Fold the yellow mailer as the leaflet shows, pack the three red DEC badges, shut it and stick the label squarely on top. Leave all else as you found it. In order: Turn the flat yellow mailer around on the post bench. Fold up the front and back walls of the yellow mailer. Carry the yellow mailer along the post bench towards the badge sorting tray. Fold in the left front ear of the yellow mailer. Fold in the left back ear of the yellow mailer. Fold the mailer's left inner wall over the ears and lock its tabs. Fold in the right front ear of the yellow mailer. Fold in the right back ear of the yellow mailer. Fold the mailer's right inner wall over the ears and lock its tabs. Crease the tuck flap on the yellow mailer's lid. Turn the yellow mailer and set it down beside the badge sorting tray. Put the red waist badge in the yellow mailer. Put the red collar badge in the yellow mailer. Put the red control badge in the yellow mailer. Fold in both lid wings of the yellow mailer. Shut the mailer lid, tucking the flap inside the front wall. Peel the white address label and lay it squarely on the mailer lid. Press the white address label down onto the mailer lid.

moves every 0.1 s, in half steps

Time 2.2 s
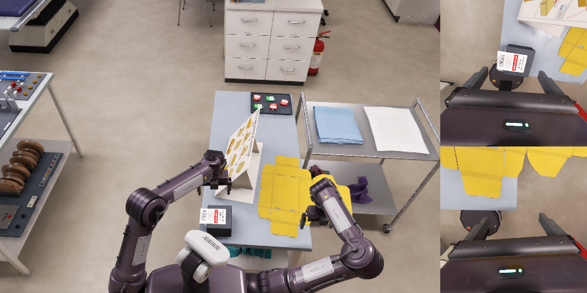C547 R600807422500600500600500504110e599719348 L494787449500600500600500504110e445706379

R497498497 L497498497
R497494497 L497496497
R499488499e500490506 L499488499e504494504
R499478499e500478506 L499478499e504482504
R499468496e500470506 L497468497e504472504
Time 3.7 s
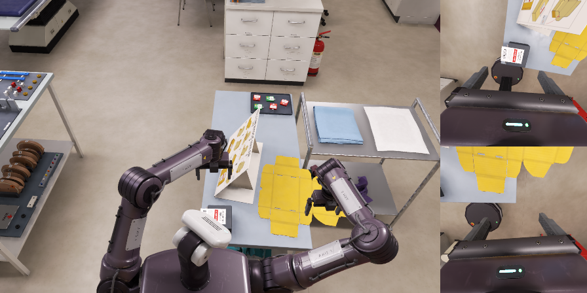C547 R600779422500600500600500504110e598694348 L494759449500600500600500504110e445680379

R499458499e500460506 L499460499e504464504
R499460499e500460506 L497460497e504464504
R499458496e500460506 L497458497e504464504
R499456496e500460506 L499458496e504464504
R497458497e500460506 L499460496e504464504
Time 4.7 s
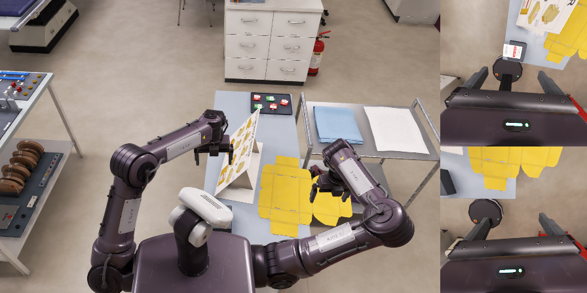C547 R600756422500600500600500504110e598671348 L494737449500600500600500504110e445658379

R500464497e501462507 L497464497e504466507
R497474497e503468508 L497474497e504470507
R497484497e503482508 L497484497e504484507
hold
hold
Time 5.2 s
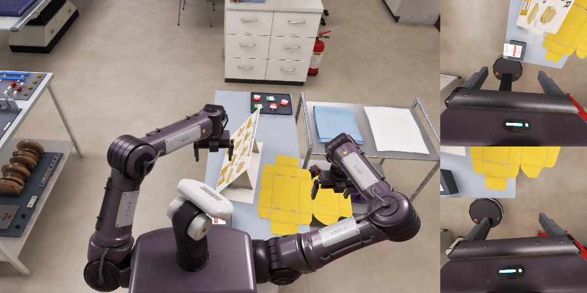C547 R600752422500600500600500504110e599664348 L494732449500600500600500504110e445651380

hold
hold
hold
R496478538514500500500
R493460581530500501500
R492454593534500503500 L499498499
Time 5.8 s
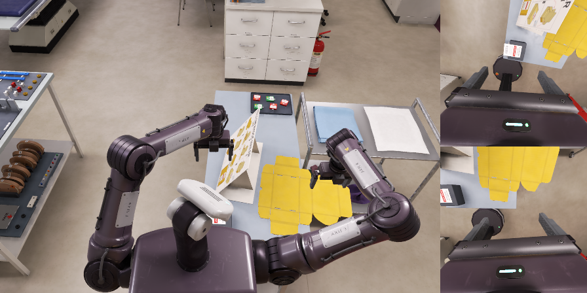C547 R600747434499599514600500504110e599665349 L494732449500600500600500504110e445651379

R493454592535500501500
R493452592535500501500
R492452591535500501500
R492452591535500501500
R492454585533500501500e499504524
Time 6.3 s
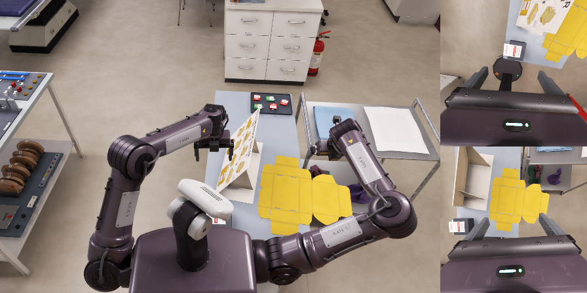C547 R599735458498591542600500504110e601669352 L494732450500600500600500504110e445651379

R495470551520500500500
hold
hold
hold
hold
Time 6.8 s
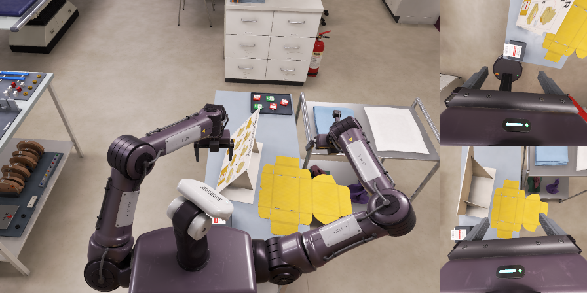C547 R599732465498587550600500504110e601668353 L494732449500600500600500504110e445651379

hold
R496498496
hold
hold
R497498494
hold
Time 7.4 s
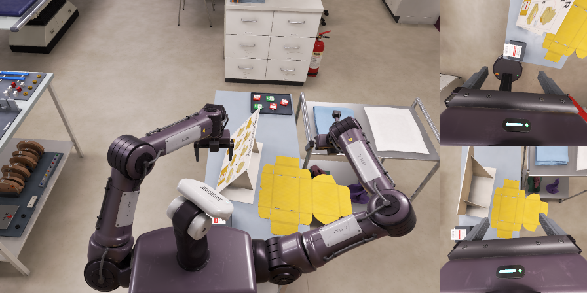C547 R598732464498587550600500504110e601668353 L494732450500600500600500504110e445651379

hold
B500499500
B499494500
B498488501
B496481502
